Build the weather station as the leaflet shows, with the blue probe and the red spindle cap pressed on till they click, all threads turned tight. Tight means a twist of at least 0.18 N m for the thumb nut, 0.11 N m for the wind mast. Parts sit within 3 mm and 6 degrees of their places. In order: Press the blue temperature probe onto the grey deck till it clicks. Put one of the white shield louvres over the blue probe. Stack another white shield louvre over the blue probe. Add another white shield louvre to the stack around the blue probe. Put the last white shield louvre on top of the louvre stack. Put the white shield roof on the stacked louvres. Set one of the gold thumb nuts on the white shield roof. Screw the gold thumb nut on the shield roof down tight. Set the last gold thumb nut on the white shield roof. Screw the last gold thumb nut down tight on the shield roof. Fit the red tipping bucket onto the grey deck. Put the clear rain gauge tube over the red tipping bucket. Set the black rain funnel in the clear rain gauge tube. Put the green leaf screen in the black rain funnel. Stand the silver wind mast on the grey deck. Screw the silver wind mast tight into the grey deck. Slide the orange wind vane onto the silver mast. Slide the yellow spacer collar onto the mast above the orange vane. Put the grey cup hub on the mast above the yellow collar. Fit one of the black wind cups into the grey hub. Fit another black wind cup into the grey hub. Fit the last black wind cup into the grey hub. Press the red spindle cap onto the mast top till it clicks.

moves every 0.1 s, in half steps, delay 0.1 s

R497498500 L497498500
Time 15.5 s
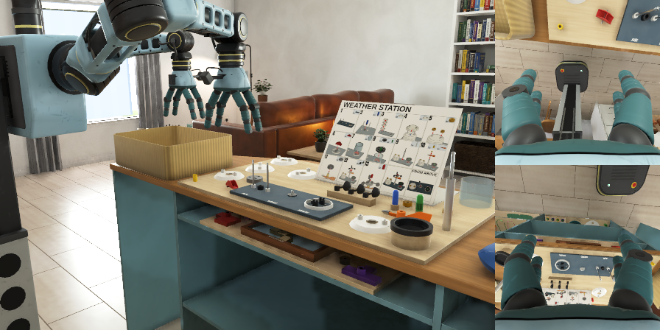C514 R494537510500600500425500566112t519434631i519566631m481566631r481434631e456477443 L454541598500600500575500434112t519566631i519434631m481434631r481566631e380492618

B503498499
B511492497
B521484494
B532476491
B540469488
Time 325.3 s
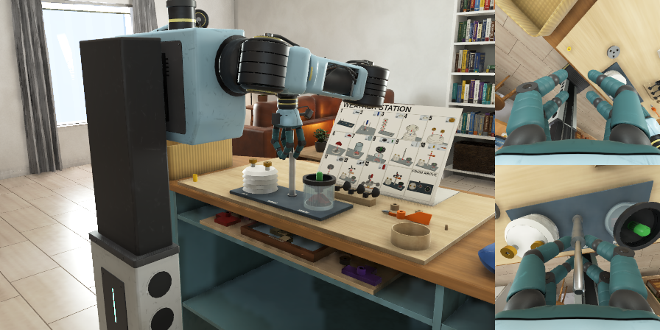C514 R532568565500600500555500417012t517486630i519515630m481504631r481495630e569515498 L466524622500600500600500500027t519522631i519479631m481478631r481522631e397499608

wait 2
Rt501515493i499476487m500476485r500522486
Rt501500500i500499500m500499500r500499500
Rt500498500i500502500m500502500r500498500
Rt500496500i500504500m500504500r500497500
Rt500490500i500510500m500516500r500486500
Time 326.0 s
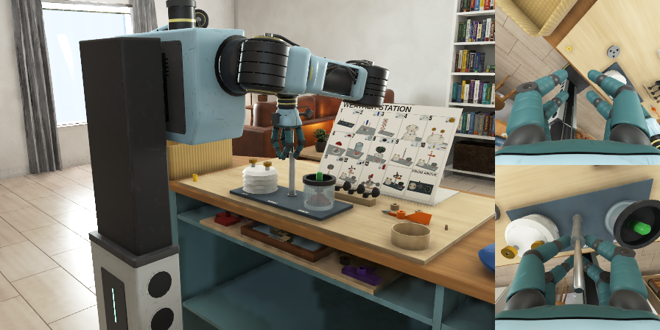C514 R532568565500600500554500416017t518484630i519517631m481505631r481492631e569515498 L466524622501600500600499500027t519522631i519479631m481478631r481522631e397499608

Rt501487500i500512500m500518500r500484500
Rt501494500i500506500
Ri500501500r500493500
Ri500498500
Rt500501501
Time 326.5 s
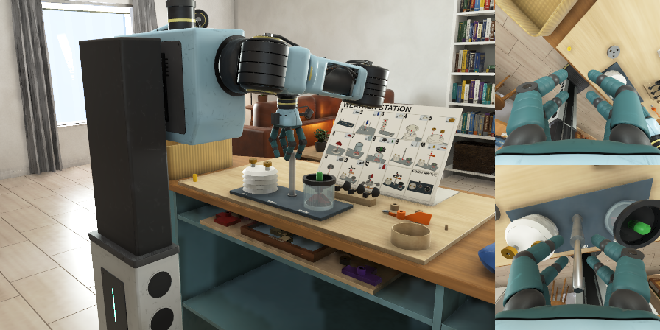C514 R532568565500600499554500416037t518474630i519527631m481523631r481477631e569515498 L466524622500600500600500500027t519522631i519479631m481478631r481522631e397499609

Rm500501500
hold
R500498497
hold
R500480497
R500450497502498499500
R500412497
R500376497
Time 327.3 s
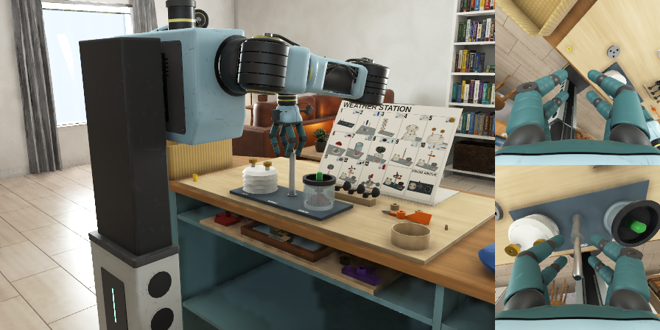C514 R532564565500600500554500416034t518475631i519525631m481525631r481476631e569514498 L466524622500600500600500500027t519522631i519479631m481478631r481522631e397499609

R512366489500486500500e509422499
R534374476498462501500e515422480
R566406455498444501500
R598442434498436501500
R622470420500434500500
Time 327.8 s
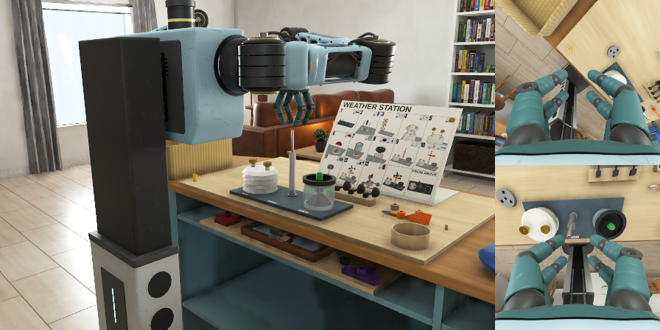C514 R538541561500600500569500428034t518475631i519525631m481525631r481476631e572502495 L466524622501600500600499500027t519522631i519479631m481478631r481522631e397499608

R636488412500432500500
R641496409500430500500
R642500410499430498500
R641506411499428498500
R639518413499426498500
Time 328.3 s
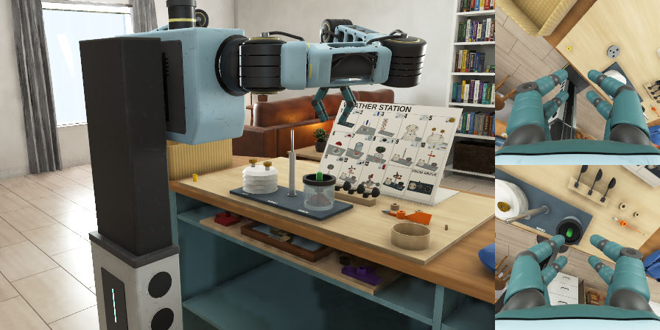C514 R562539547499600501592501462034t518475631i519525631m481525631r481476631e579502474 L466524622501600500600499500027t519522631i519479631m481478631r481522631e396499608

R633540414499424498500
R621570421499422498500
R606598429499424498500
R590620440500426500500
R580634447500428500500
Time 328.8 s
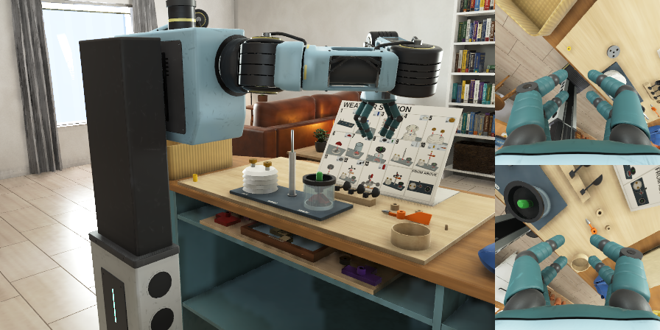C514 R589550531499600500599501517034t518475631i519525631m481525631r481476631e580506457 L466524622501600500600499500027t519522631i519479631m481478631r481522631e396499608

R574642452502430499500
R568644454500434497500
R563642457500438497500
R550628464500446497500
R536604474500460497500
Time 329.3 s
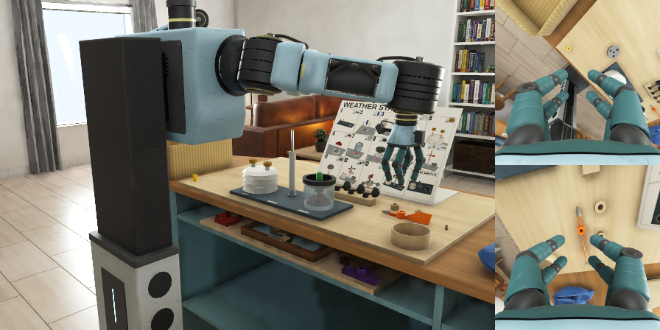C514 R603577523498600500581501558034t518475631i519525631m481525631r481476631e578513451 L466524622501600500600499500027t519522631i519479631m481478631r481522631e396499608

R520574483500476497500
hold
hold
R499506498502498499500
hold
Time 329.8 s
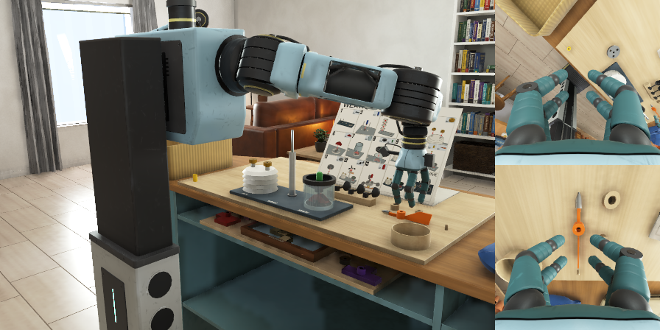C514 R607589520499600500572500569034t518475631i519525631m481525631r481476631e578517451 L466524622500600500600500500027t519522631i519479631m481478631r481522631e396499608

hold
hold
R497520500500502500500
R497542502500504500500
R497556502
R498556501
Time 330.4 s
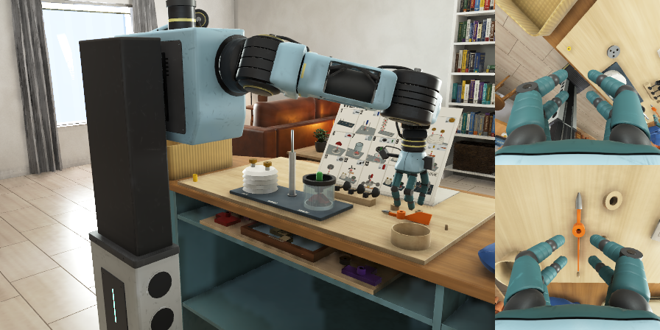C514 R607592520499600500572500569034t518475631i519525631m481525631r481476631e578518452 L466524622500600500600500500027t519522631i519479631m481478631r481522631e397499608

R499540498
hold
hold
hold
hold
